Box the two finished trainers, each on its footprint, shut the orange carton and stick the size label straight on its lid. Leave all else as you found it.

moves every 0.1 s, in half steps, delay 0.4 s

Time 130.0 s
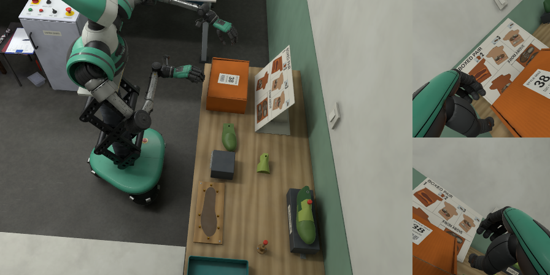C555 R505822566576564490564424492038t515520625i521573625m504573625r487574622l472576609e435814487 L544817633536591479421542545041t515481625i521425626m504425625r487425621l472424609e430782685

hold
L500498500
hold
hold
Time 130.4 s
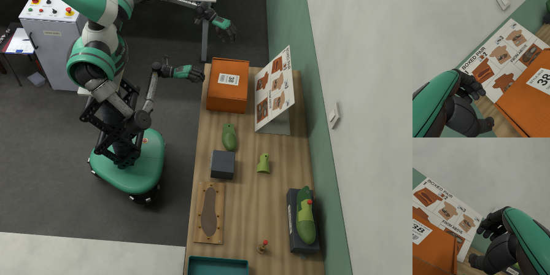C555 R505822566576564490564424492038t515520625i521573625m504573625r487574622l472576609e435814487 L543817634537591479421542545041t515481625i521425626m504425625r487425621l472424609e429782686

hold
hold
hold
hold
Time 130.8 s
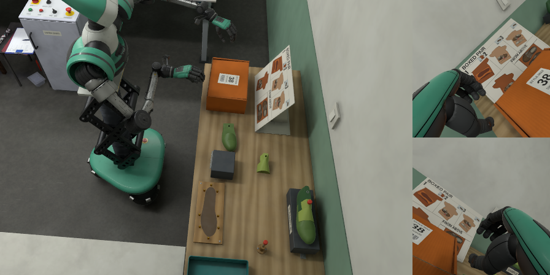C555 R505822566576564490564424492038t515520625i521573625m504573625r487574622l472576609e435814487 L543816634537591479421542545041t515481625i521425626m504425625r487425621l472424609e429782686

hold
hold
hold
hold
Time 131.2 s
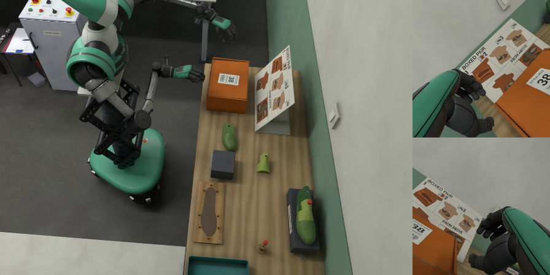C555 R505822566576564490564424492038t515520625i521573625m504573625r487574622l472576609e435814487 L543816634537591479421542545041t515481625i521425626m504425625r487425621l472424609e429782686

done
